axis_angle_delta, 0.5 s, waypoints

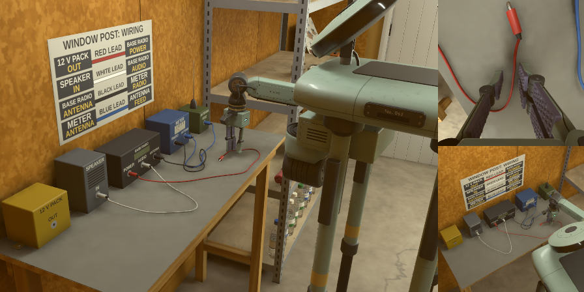R 594 -216 878, 0 0 -100, 99 -12 0, 24. Base. Camera -191 1105 1531, 50 -77 -39, -83 -55 3

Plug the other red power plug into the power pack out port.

position: 0.1 3.1 3.4; rotation: 0.84 -0.05 0.54 13.1
